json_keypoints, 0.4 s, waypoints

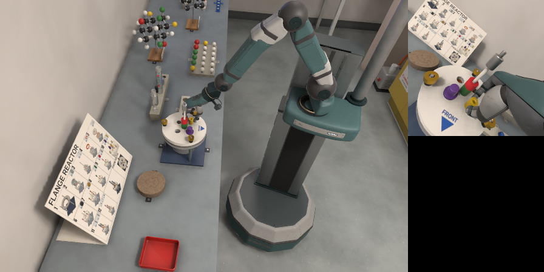R 252 -480 173, 8 -2 -100, 24 -97 4, 7, tips 15 31 124, 15 63 125, 7 44 69. Base. Camera 1177 -126 1173, -64 -20 -74, -35 93 5
{"arm": {"points": [241.5, -477.7, 292.7, 248.3, -467.1, 172.6, 254.9, -493.4, 173.7], "thumb": [15.4, 31.2, 123.7], "index": [15.5, 62.7, 125.5], "middle": [6.8, 44.0, 68.5]}, "base": [0.0, 0.0, 0.000]}

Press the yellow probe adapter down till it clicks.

{"arm": {"points": [241.5, -477.8, 299.5, 249.2, -470.7, 179.6, 254.1, -490.1, 180.4], "thumb": [15.4, 37.1, 122.3], "index": [16.5, 55.0, 123.5], "middle": [6.8, 44.0, 64.2]}, "base": [-0.1, 0.0, 0.000]}
